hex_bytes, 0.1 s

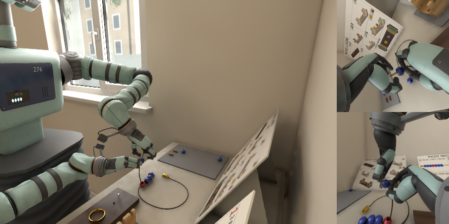R -95 346 563, 82 41 40, 57 -54 -62, 0, tips 15 32 92, 16 43 91, 6 38 52. L -87 333 591, 3 94 35, -94 -10 33, 14, tips 14 -21 90, 14 -58 92, 5 -36 62. Base. Camera 1242, 0 27 96, 100 0 0

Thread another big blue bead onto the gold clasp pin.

800800800800800800FFF8008008008008008008008008008028047EF800800800DA08077E0800808821800800800800800800800
